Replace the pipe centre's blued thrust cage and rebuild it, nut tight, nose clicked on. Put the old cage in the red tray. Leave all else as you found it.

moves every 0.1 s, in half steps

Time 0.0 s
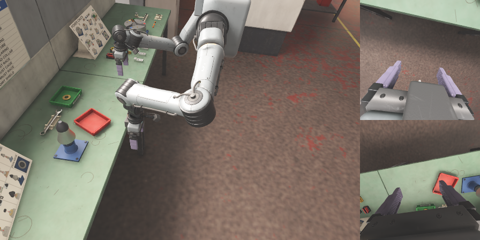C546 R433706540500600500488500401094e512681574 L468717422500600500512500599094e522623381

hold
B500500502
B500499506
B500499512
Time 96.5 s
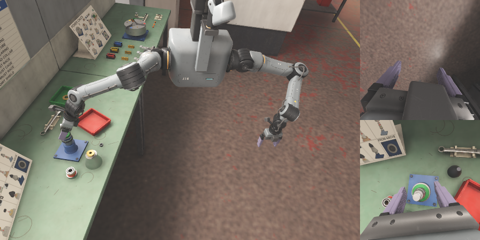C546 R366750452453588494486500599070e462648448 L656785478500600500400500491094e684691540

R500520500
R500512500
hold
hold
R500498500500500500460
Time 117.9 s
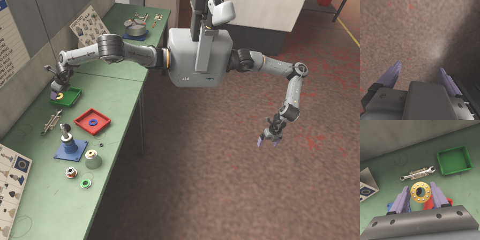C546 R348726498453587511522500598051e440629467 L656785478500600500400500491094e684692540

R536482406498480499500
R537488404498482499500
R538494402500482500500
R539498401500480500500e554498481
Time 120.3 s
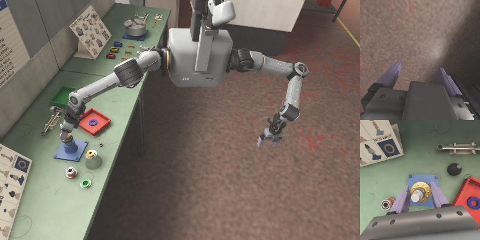C546 R366752452452588496491500600051e459645449 L656785478500600500400500491094e684691540

R500522500
R500510500
hold
hold
R500502500500500500515
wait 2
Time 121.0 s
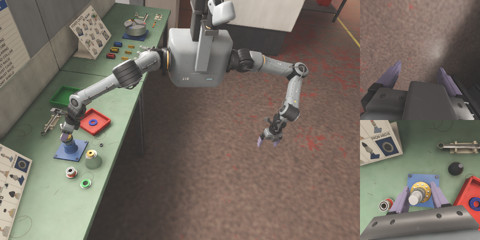C546 R366754452452588496491500600051e458646449 L656785478500600500400500491094e684691540

hold
hold
R500502500
hold
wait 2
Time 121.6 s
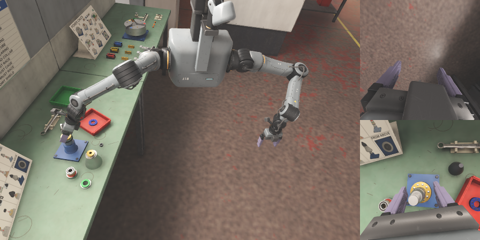C546 R366755452452588496491500600066e458647449 L656785478500600500400500491094e684691540

R500468500
R500432500
R499408497
R501400498501500498504
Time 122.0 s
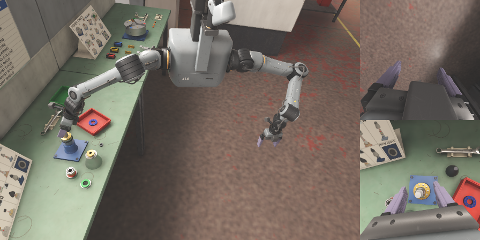C546 R366742452452587496491500600066e462639452 L656785478500600500400500491094e684691540

R506402492
R514418480500498500500e535452524
R529452454500492500500
R544484428500488500500
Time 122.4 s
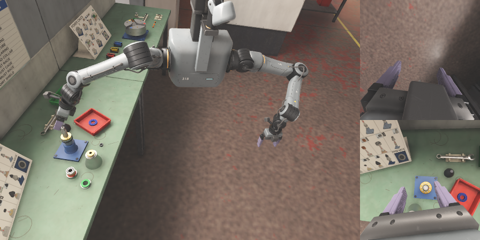C546 R369725447452588494488500599070e470629456 L656785478500600500400500491094e684691540

R554504414500486500500
R558512409500486500500
R555522412500486500500
R550532420500486500500e525520488
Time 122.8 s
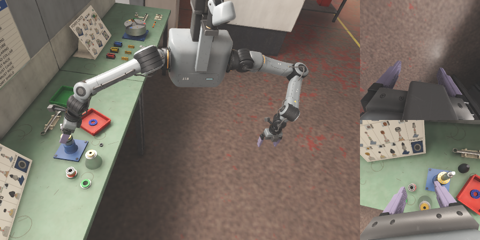C546 R380726430453588490479500598070e480632453 L656785478500600500400500491094e684691540

R546546430500484500500
R541558436500484500500
R537572446498486499500
R533582452498486499500
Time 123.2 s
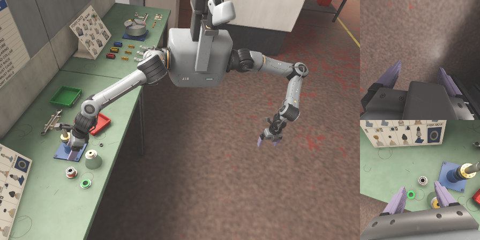C546 R390738415454588485468500595070e483640449 L656785478500600500400500491094e684692540

R527592458500484500500
R524598461500484500500
R524600465500486500500
R524596465499486502500e504582481
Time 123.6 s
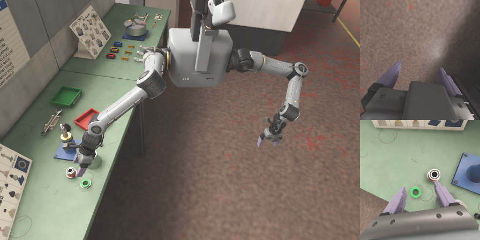C546 R396758405457588480457500590070e482655444 L656785478500600500400500491094e684691540

R521582469497488501500e515582486
R519562476498490499500e516570491
R511534488e508542496
R502510497500498500500e506516499
